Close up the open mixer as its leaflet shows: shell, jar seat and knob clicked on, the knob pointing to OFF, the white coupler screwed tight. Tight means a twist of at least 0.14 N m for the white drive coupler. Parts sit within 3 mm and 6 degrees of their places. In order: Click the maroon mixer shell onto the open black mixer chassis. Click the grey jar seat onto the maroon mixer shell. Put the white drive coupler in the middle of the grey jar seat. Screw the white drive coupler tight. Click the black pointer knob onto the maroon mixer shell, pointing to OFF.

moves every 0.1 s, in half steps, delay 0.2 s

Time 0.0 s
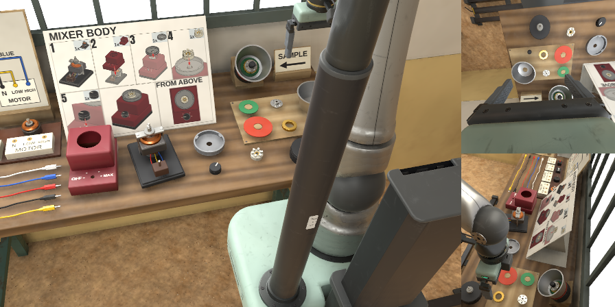C548 R556657479500600500403500476110e558559397

hold
R490502497
R476506493
R451510485500496500500
R425516477500492500500
R406520470500484500500
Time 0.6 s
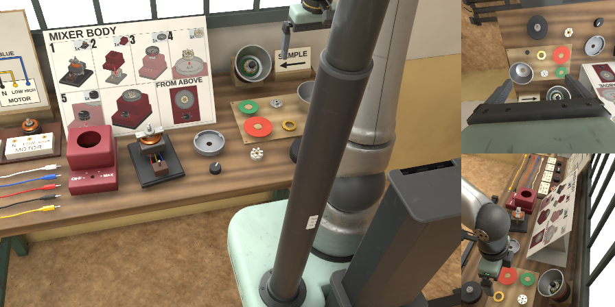C548 R552658478500600500403500476110e557559397

R401522467500476500500
R398522468500468500500
R397522467500462500500
R397522467500460500500
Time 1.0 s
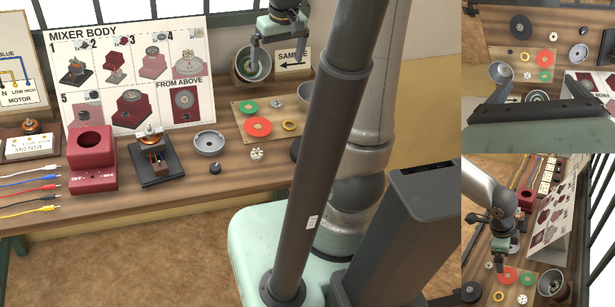C548 R532662472500600500408500462110e554559396

R397522467499460502500
R398522468499458502500
R397524467500458500500
R397524467500460500500
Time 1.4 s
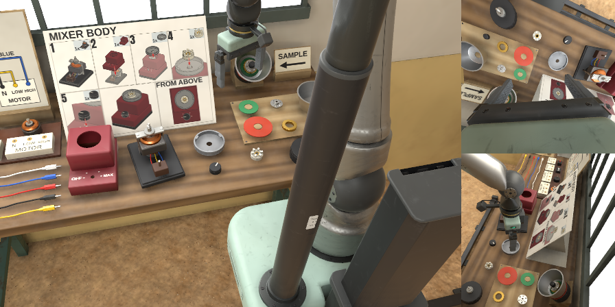C548 R512666466500600500421500439110e548560398

R398524468499460502500
R398524468501460503500
R397524467502460501500
R397524467500458500500
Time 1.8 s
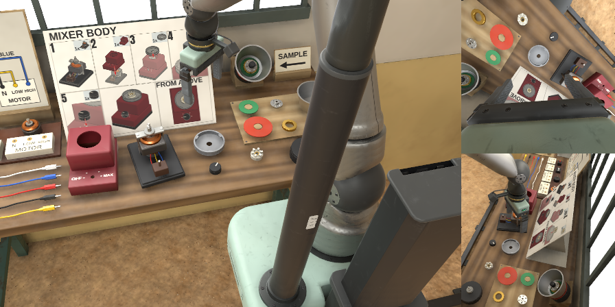C548 R486672458500600500447500415110e540564403

R397524467499458502500
R398524468499460502500
R398526468500460500500
R398526468502460501500
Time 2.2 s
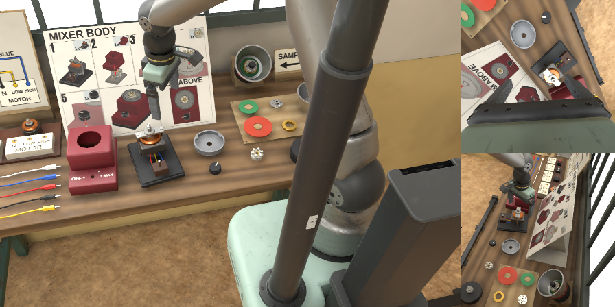C548 R463678451500600500476500403110e529569409

R398526468502462501500
R397526467500468500500
R398530468499476502500
R406528470501484503500
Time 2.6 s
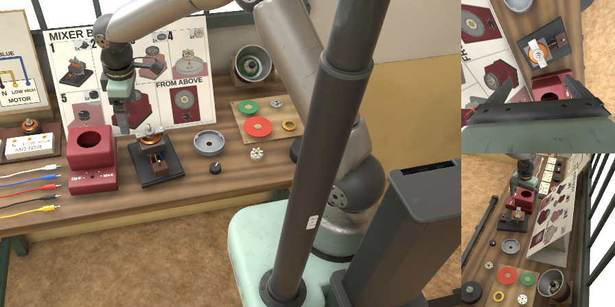C548 R441683444501600500506500400110e515579414

R419526473502490501500
R441524482
R467520490
R486514496
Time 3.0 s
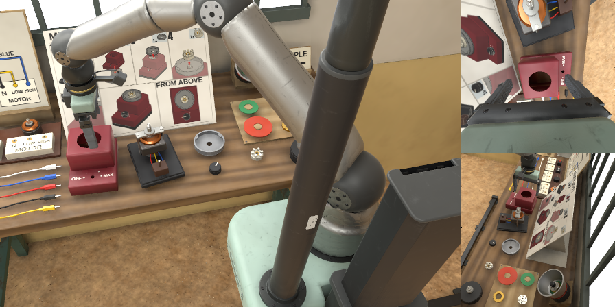C548 R421689438501600500517500401110e501591415

R494508499499500502500
R498504499
hold
hold
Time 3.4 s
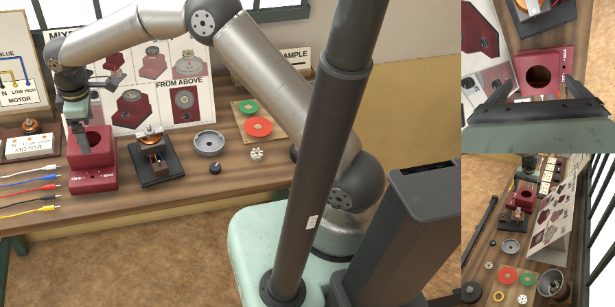C548 R418692437500600500517500401110e497595415

R500502500
R500512500
R498526499
R498538499
R501542498500498500500
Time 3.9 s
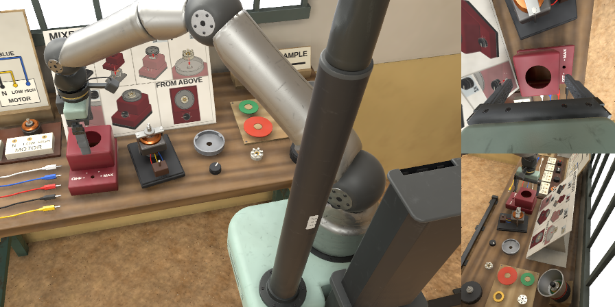C548 R418693437500600500517500401110e496595415

R501536498
R500524500500500500460
R500512500500500500460
R500504500500500500460
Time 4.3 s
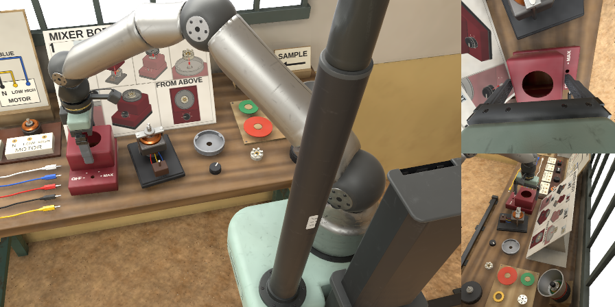C548 R418701437500600500517500402110e494599416

R500504500500500500490
R500504500500500500490
R500504500500500500490
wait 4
R502488501
R502468501
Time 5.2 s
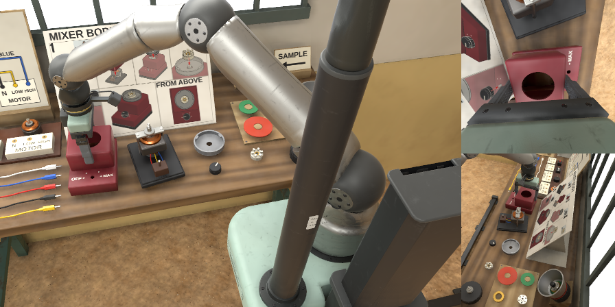C548 R418702437500600500517500402099e494600416

R502436501500498500500
R506410501500496500500
R521398503500492500500
R540398507500486500500
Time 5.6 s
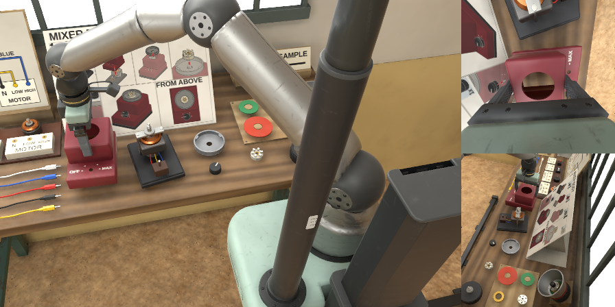C548 R418693437500600500518500402099e496596415

R558410511500484500500
R574424513500482500500
R589444518498482499500
R597462520498484499500
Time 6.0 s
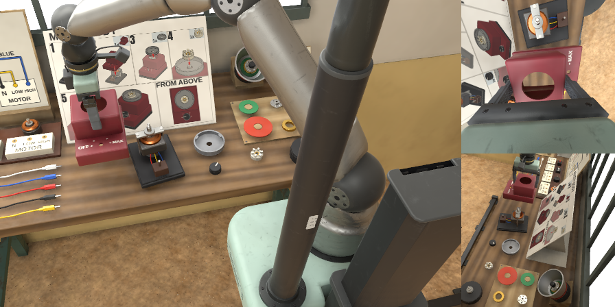C548 R428672439500600500529500404099e507584413

R591484519500490500500
R578502513501494498500
R550514509
R523516504
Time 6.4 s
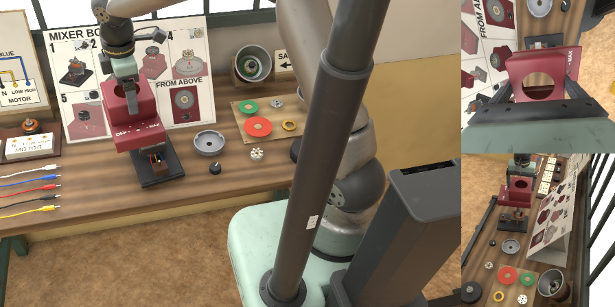C548 R448666442499600500538501408099e524572410

R506514501
R502508501
hold
hold
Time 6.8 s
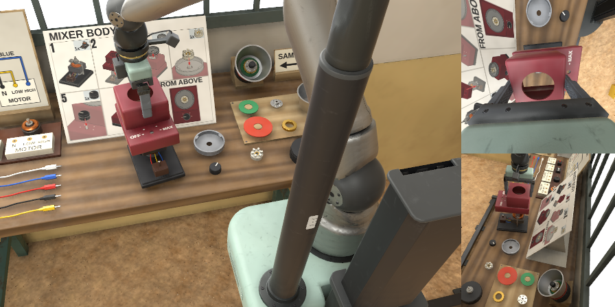C548 R453669443500600500539500408099e527570410

hold
R502510501
R503526502
R505548503
R506564501
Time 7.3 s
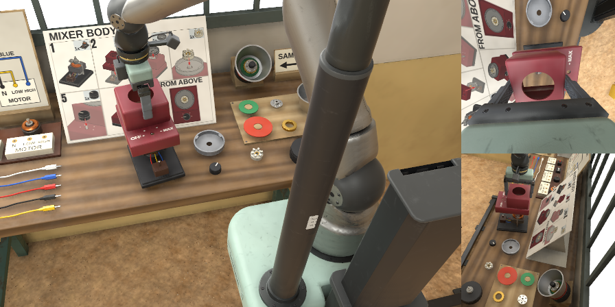C548 R453671443500600500539500408099e527571410

R506574501
R503574502
R502562501
R503548499
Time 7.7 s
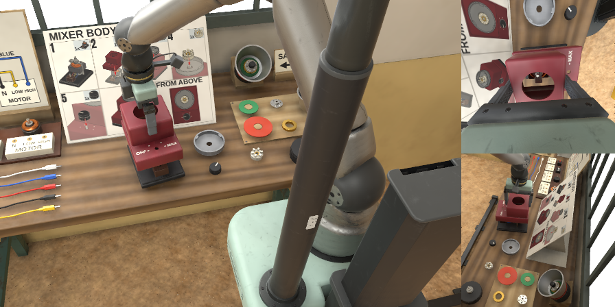C548 R454685444500600500539500408099e523574414

R502532501
R500522500
R500516500
R500516500
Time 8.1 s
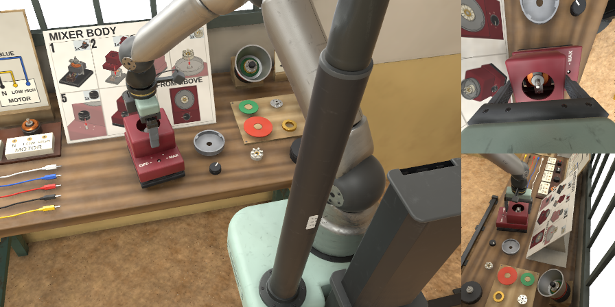C548 R455695444500600500539500408099e519578417

R500516500
R500512500
R500510500
R500510500500500500500
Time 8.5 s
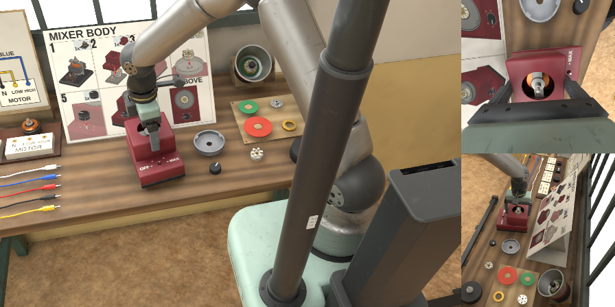C548 R455698444500600500539500408099e518580419

hold
hold
R500504500
R500500500
R500498500
R500496500
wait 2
R500496500500500500514
hold
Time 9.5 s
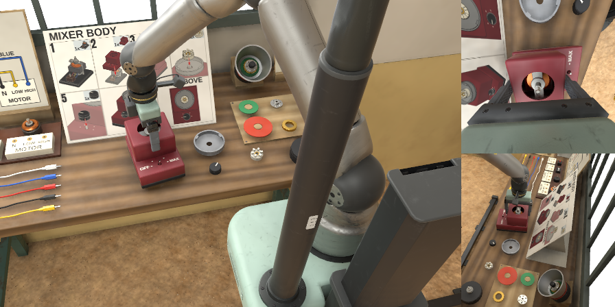C548 R455698444500600500539500408099e518580419

hold
hold
hold
hold
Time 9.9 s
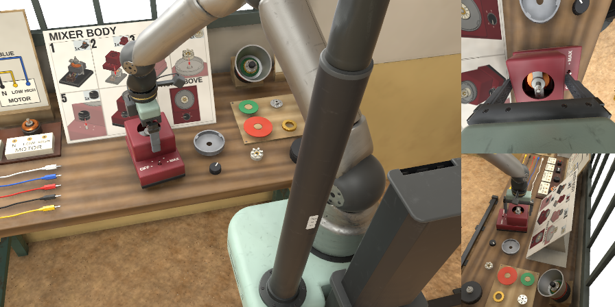C548 R455698444500600500539500408110e518580419

R500488500
R502470501
R505446503500498500500
R516432505500494500500
R541442513500482500500
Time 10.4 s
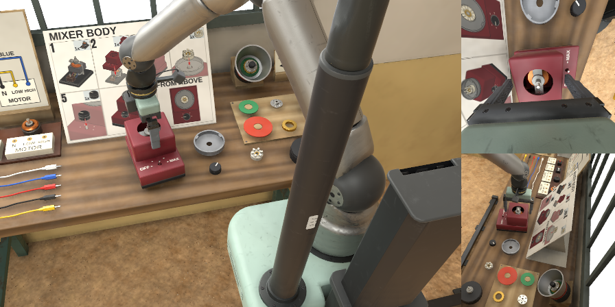C548 R455693444500600500539500408110e519578418

R569464520500468500493
R587494526500456500500
R592520529500450500500
R588542528498448499500
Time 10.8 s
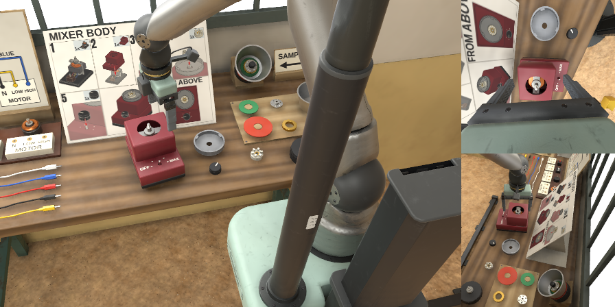C548 R466683447500600500555501416103e530571414

R581556524498448499500
R569570520500448500500
R557578517500454500500
R538574511500470500500
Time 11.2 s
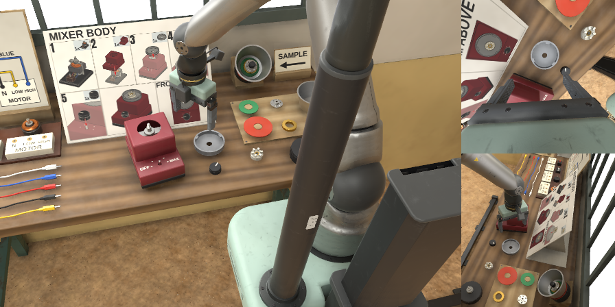C548 R485693453500600500583500444103e540570418

R520564505500484500500
R510546503
R503528502
R500514500
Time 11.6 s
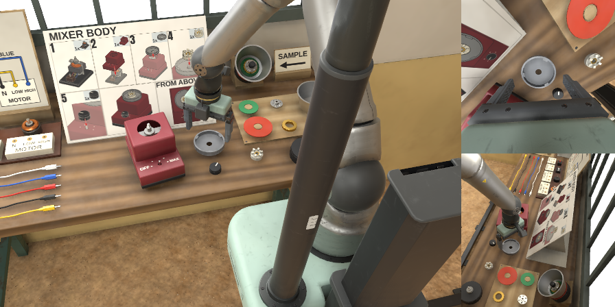C548 R492708455500600499593500462103e540576428

R500506500
hold
hold
hold
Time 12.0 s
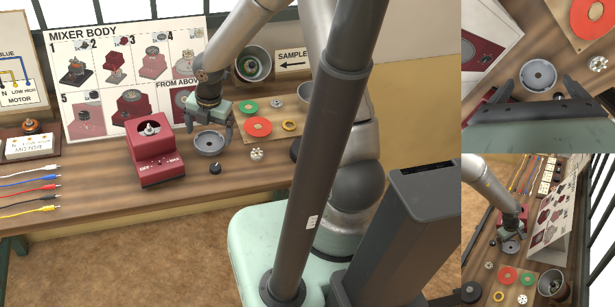C548 R492711455500600500593500462103e538578430

R500508500
R501516503
R501522503
R502522501
R500520500
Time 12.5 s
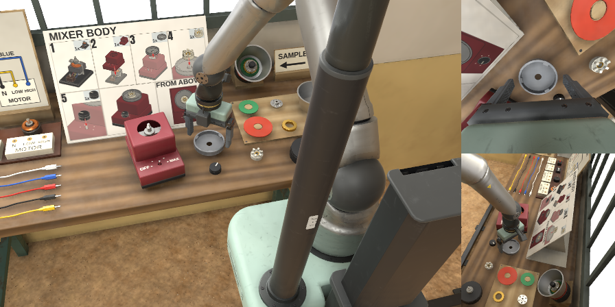C548 R492713455500600499592500462103e538579431

R500516500500500500460
R500508500502500501460
R500502500502500501460
R500502500501500498490
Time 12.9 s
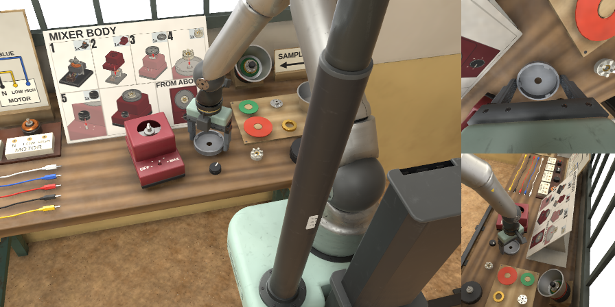C548 R493717455500600499592500462085e536582433

R500502500500500500490
R500502500500500500490
hold
hold
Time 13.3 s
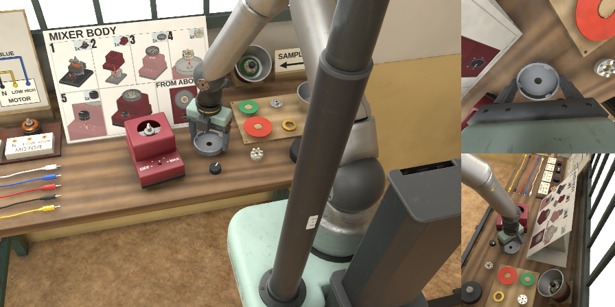C548 R493717455500600500592500462084e535582433

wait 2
R500488500e500492488
R500470500
R497442498500502500500
R494420499500506500500
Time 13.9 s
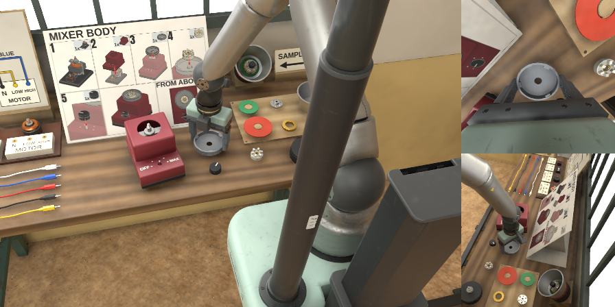C548 R493716455500600500592500462084e535581432

R484408495500510500500
R473406491500514500500
R459410487498516499500
R445418484498516499500
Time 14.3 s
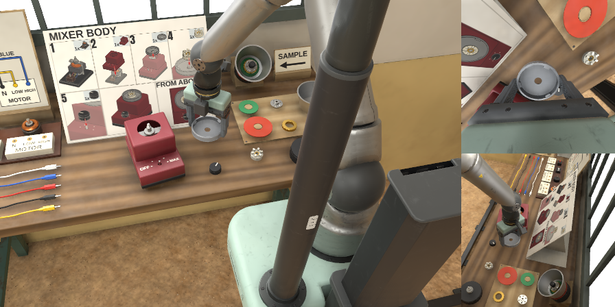C548 R491700455500600501591500458084e541573423

R429434479500514500500
R417452475500514500500
R410474472500514500500
R407494473499514502500
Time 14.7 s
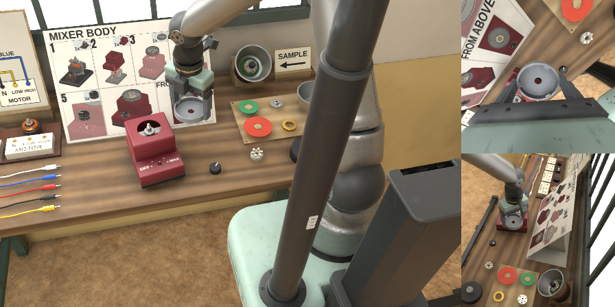C548 R479682451500600500585500448084e540568414

R419510476
R439520481500504500500
R465522489
R484520495
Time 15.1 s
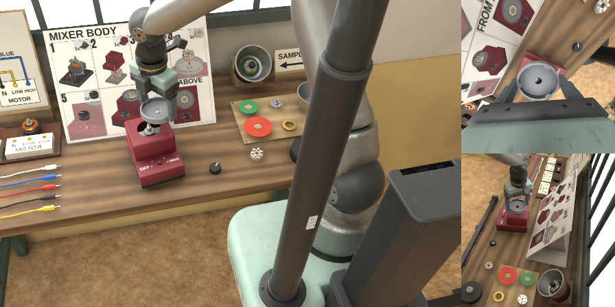C548 R460680446500600500580500440084e530572416

R497512501
R500506500
hold
hold
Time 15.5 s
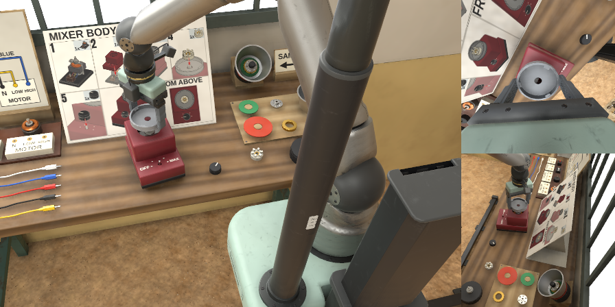C548 R455684444500600500579500439084e526575418

hold
R500508500
R500518500
R500524500
R500522500
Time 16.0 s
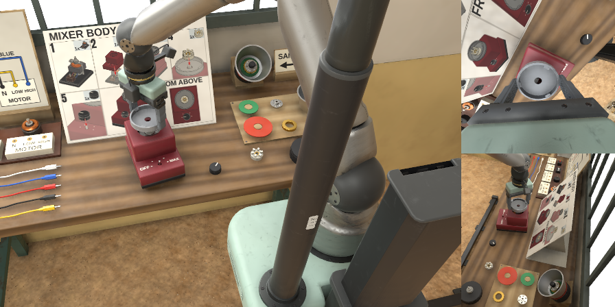C548 R455685444500600500579500439084e525576418

R500520500
R500516500
R500514500
R500512500
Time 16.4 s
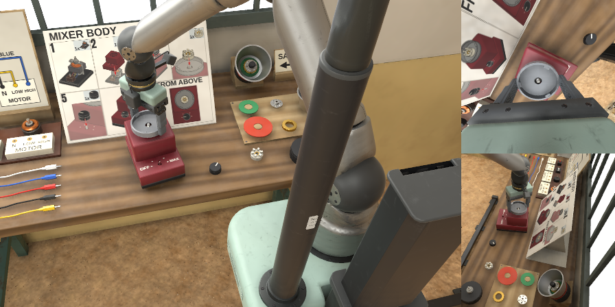C548 R455690444500600500580500439084e524577420

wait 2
R500504500
R500500500
R500498500
hold
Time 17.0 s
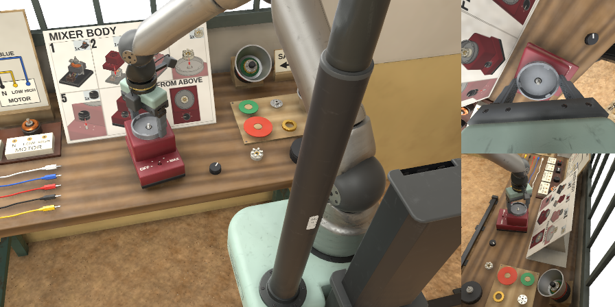C548 R455691444500600500580500439084e523578420

hold
R500498500500500500514
R500498500500500500513
R500498500
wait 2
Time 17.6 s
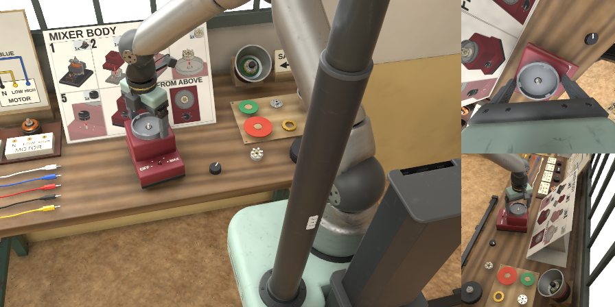C548 R455691444500600500580500439097e523578420

hold
R500486500
R503474499
R516468500
R534470501
R561480503500498500500
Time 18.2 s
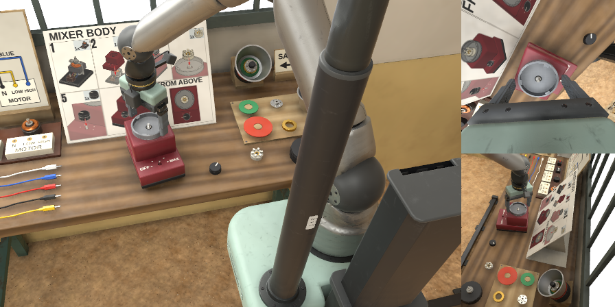C548 R455688444500600500579500439097e525577419

R586496504500498500460
R597508504500498500460
R600514503500498500460
R600520503500498500486
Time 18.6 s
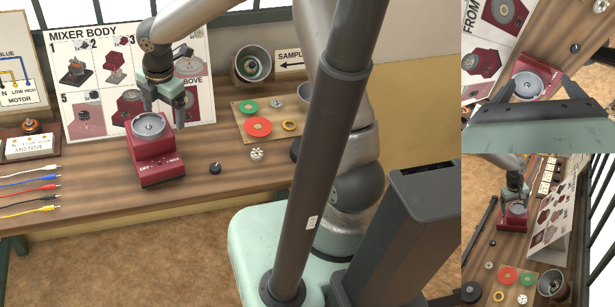C548 R468684445500600500580500440095e534570415

R597526504
R596530506
R597532504499498497500
R594536502
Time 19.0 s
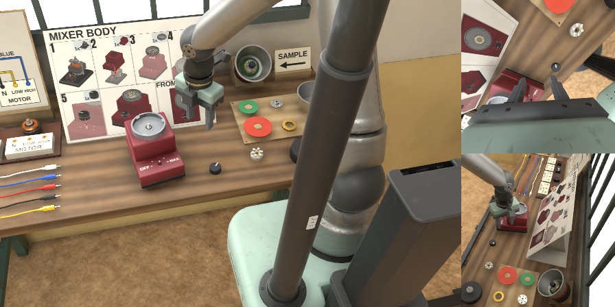C548 R487687445499600500581501441050e544566410

R591542503500498500500
R588548505500498500500
R581552504
R561554503
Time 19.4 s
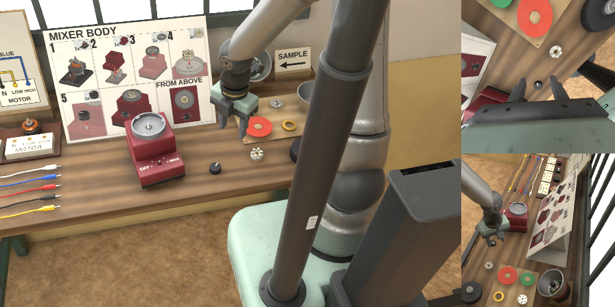C548 R508695446500600500581500442050e551564410

R540550503
R521538501
R507524500
R500514500
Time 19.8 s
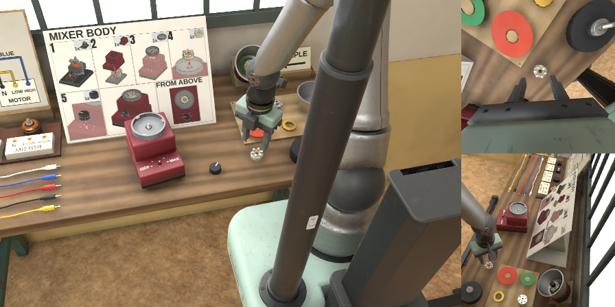C548 R524708446500600500582500443050e553568418

hold
R500502500
R500500500
hold
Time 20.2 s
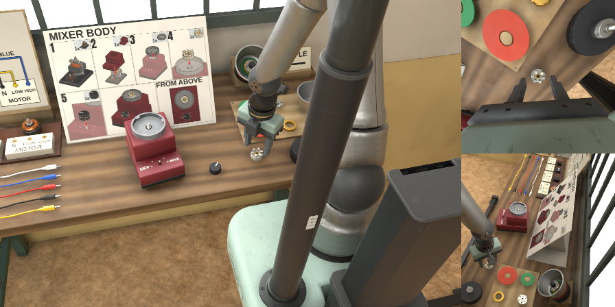C548 R525711446500600500582500443050e551570421

hold
R502508501
R502518501
R502526501
R500526500
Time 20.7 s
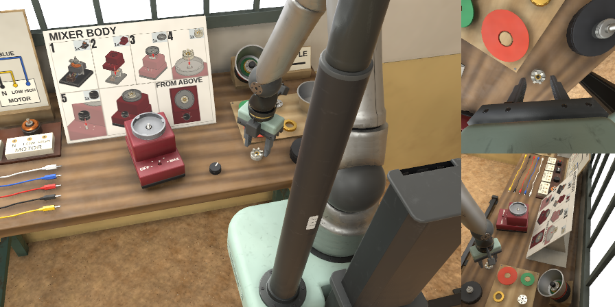C548 R525713446500600500582500443050e551570421

R500522500
R500518500500500500480
hold
hold
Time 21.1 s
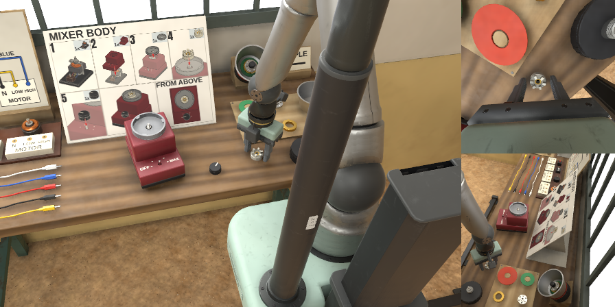C548 R525718446500600500582500443048e547573426

R500502500500500500496
hold
R500502500500500500496
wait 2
R500488500
R495470501500498500500
R473446498500490500500
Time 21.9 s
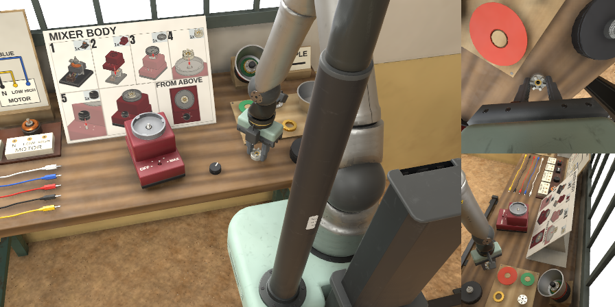C548 R525718446500600500582500443032e546574426

R450430498500480500500
R430428496500462500500
R417436495500448500500e498484471
R410442496498440499500e490492485
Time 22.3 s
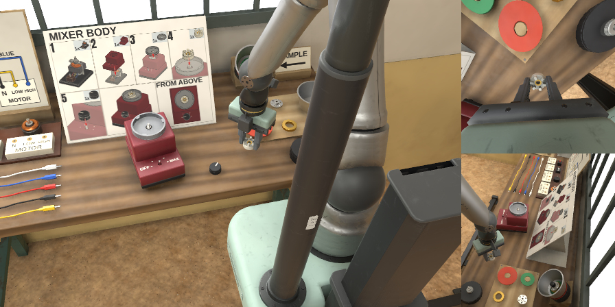C548 R518706446500600501588500453032e551569419

R404448494497438501500
R403452496499438502500
R400456497499438502500
R398460496500438500500
